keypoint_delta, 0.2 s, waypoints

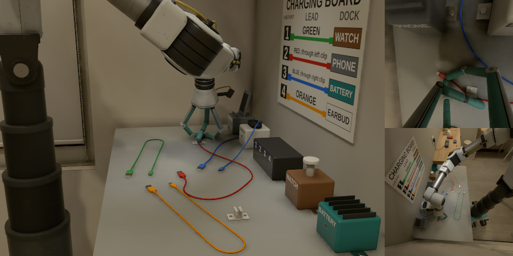R 42 381 1192, 2 97 26, -30 25 -92, 43, tips 0 70 134, 5 -3 167, -6 -3 167. Base. Camera 362, 0 27 96, 100 0 0

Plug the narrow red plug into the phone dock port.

R499499505500502491501498499t500493511i486501494m515499493 B500500500
